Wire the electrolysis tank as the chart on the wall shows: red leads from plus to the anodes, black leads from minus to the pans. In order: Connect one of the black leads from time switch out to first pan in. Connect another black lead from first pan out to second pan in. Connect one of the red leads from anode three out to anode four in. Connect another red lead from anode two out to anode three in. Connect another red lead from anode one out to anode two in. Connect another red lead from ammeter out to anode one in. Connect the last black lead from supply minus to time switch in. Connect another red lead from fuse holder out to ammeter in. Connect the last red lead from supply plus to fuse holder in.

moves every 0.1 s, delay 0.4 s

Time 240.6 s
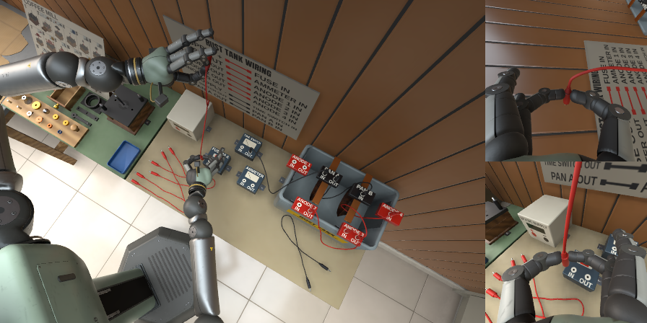C574 R462763330501546589600497500005t500486628i523578645m500509629r477578645e475725188 L480646351598509517491600498006t500515628i523422645m500491631r477422645e337660343

R532478465496519501500e506500481 L547492472492500501500
R532477468497519501500e506499486 L545492472492500501500t500494497m500508496
R533477470497519501500e507497489 L544491473492501500500t500493495m500510494
R536477471498520501500e509494493 L546492473491501500500t500494496i500501501m500509495
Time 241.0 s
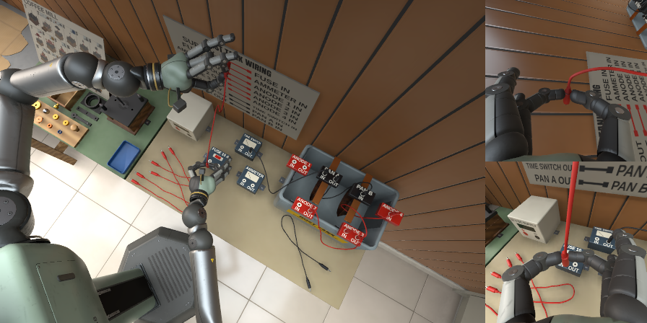C574 R472756317516550585598499482005t500486628i523578645m500509629r477578645e479726177 L496643343598511515490599488006t500515628i523422645m500491631r477422645e364670348

R538478472498520500500e512490496 L548493473491500501500t500493495m500510494
R539478474499520500500e516486499 L548492472492500501500t500492495m500512493
R540478476499520499500 L546492473492500501500t500491494m500514491
R541478477500520499500t500511495i500499500m500482488 L546492473491500500500t500490493m500516490
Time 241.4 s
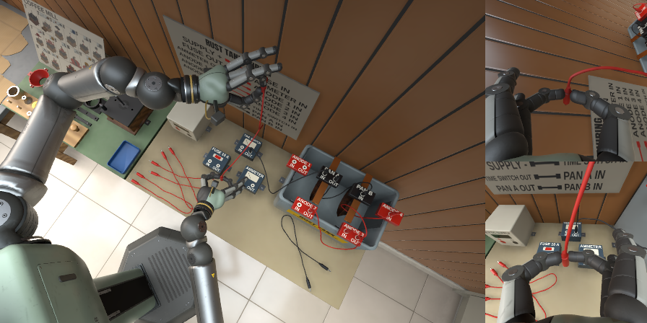C574 R487746304538554575589499455005t500486628i523578645m500509629r477578645e482725171 L516641332598514512489596476006t500515628i523422645m500491631r477422645e389672345

R542479479500520499500 L544492475492500500500t500489492i500499499m500518488e543491476
R544479481500520498500 L536494479494500501500t500488492e534489479
R544479483501520497500 L525495485495500500500t500487492m500520487e523491484
R544480485501520497500 L512497492
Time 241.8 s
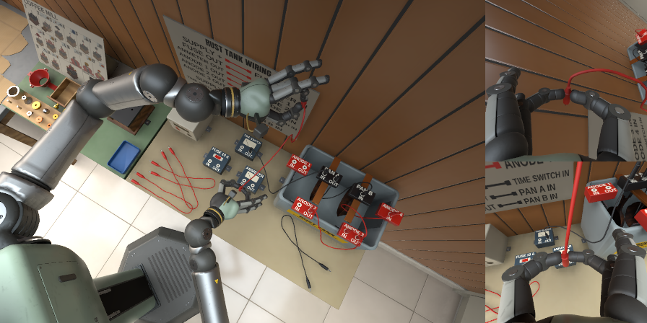C574 R504737293558555560573498431005t500486628i523578645m500509629r477578645e489718171 L538638321598517509487592463006t500515628i523423646m500491631r477422645e412669337

R544481488502519497500 Lt500490494i500501500m500515491r500501500
R545482491502518496500 Lt500494497i500501501m500510495
R545485492502518495500
R537492495502515496500
